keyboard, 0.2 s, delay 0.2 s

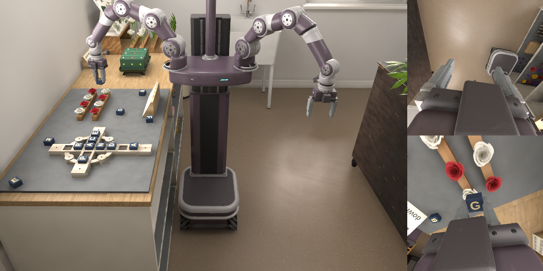R -592 797 1805, -2 100 2, -96 -3 28, 35. L 538 772 1363, 0 100 0, -100 0 1, 94. Base. Camera 932, 0 55 84, 100 0 0

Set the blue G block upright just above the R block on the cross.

R> a5 s55 e17 j1 x34
